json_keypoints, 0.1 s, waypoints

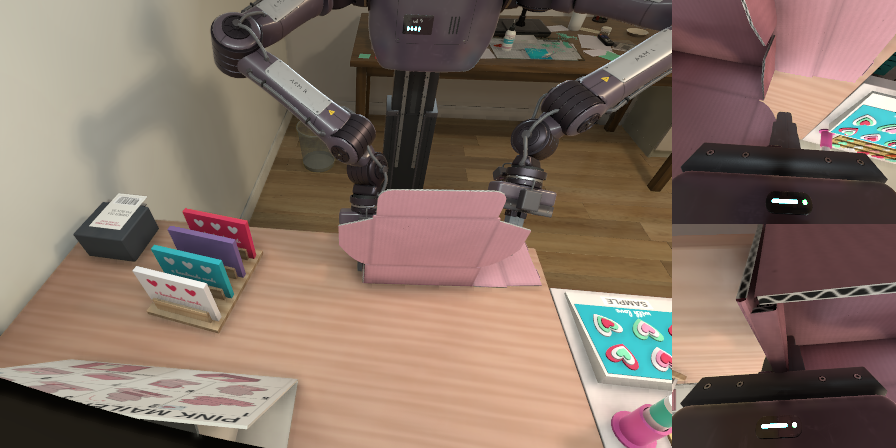R 533 -114 870, 52 4 -85, -6 100 1, 9. L 537 156 959, 63 -14 -76, 0 98 -18, 0. Base. Camera 1036 -110 1498, -70 -9 -71, -11 99 -2
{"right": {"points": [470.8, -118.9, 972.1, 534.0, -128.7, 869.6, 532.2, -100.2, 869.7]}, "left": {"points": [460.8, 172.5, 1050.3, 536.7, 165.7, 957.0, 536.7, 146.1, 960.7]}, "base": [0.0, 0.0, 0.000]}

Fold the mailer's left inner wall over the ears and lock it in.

{"right": {"points": [469.2, -121.4, 958.6, 533.1, -126.0, 856.7, 531.6, -106.0, 856.8]}, "left": {"points": [389.4, 205.5, 1010.1, 469.4, 182.1, 923.2, 470.0, 163.7, 931.0]}}
